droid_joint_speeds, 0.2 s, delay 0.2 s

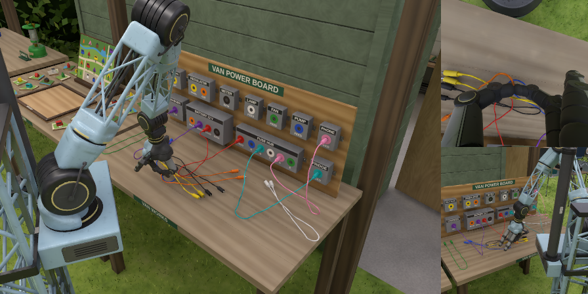R joints -10 35 42 138 -76 22 -12, 374 341 64, 8 12 -99, -64 76 4, 0, tips 0 -11 158, 30 108 170, 0 7 161, -30 100 174. Torso joints 534. Base. Camera 178 -888 985, 29 79 -54, 94 -34 1

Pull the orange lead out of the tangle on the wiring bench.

[0.49, -0.46, 0.52, -0.05, 1.19, 0.16, -1.12, 1.00, 0.000, 0.000, 0.000, 0.000, 0.000, 0.000, 0.000, 0.000, 0.000, 0.000, 0.000, 0.000, 0.001, 0.000, 0.000, 0.00]
